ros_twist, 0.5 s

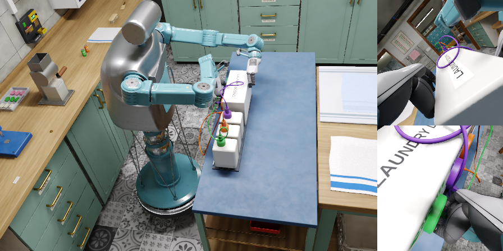R 434 80 920, 44 48 -76, -10 -81 -57, 2, tips 15 36 104, 18 60 108, 6 45 63. L 558 15 1008, -2 -34 -94, 2 94 -34, 14, tips 17 -27 106, 17 -68 107, 6 -44 74. Base. Camera 602 -1394 2158, -20 69 -69, 98 13 -15

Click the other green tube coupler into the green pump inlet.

right_twist: {linear: {x: -0.019, y: 0.001, z: -0.004}, angular: {x: 0.01, y: 0.00, z: -0.01}}
right_gripper: {position: 0.000}
right_thumb: {thumb_x: 0.000, thumb_y: 0.000, thumb_z: 0.000}
right_index: {index_x: 0.000, index_y: 0.000, index_z: 0.000}
right_middle: {middle_x: 0.000, middle_y: 0.000, middle_z: 0.000}
left_twist: {linear: {x: 0.030, y: -0.005, z: 0.008}, angular: {x: 0.00, y: 0.00, z: 0.00}}
left_gripper: {position: 0.016}
left_thumb: {thumb_x: -0.001, thumb_y: 0.001, thumb_z: 0.000}
left_index: {index_x: 0.000, index_y: 0.000, index_z: 0.000}
left_middle: {middle_x: 0.000, middle_y: 0.000, middle_z: 0.000}
cmd_vel: {linear: {x: 0.000, y: 0.000}, angular: {z: 0.000}}
